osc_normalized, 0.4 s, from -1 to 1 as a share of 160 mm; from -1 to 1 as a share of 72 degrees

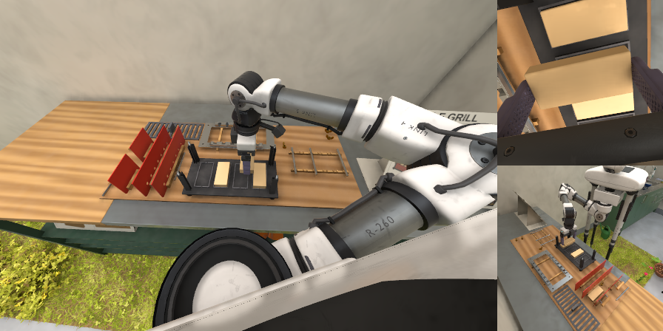R 574 -114 124, 0 -1 -100, -95 32 0, 98. Base. Head -16 53. Camera 241 -21 536, 58 -17 -80, -28 -96 0

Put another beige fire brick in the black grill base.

[-0.045, 0.134, -0.196, 0.000, 0.000, 0.000, -0.56, 0.000, 0.000, 0.000, 0.000, 0.000]
